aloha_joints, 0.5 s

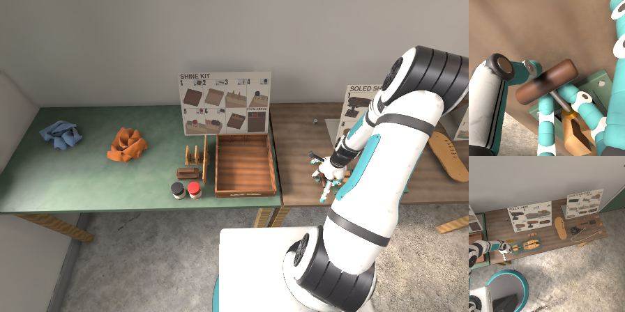R joints 30 47 116 0 16 60, 444 -217 33, 1 0 -100, 0 -100 0, 26, tips 0 -22 147, 89 -29 145, 12 17 146, -12 17 146, -94 -31 143. Torso joints 745. Base. Camera 12 183 917, 54 -1 -84, -3 -100 0
[0.517, 0.826, 2.027, 0.005, 0.281, 1.047, 0.17, 0.000, -0.022, 0.147, 0.089, -0.029, 0.145, 0.012, 0.017, 0.146, -0.012, 0.017, 0.146, -0.094, -0.031, 0.143, 0.745, 0.000, 0.000, 0.000]

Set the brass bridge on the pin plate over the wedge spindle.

[0.517, 0.773, 2.049, 0.004, 0.314, 1.030, 0.18, 0.000, -0.023, 0.147, 0.107, -0.035, 0.134, 0.013, 0.018, 0.146, -0.013, 0.018, 0.146, -0.110, -0.036, 0.132, 0.745, 0.000, 0.000, 0.000]
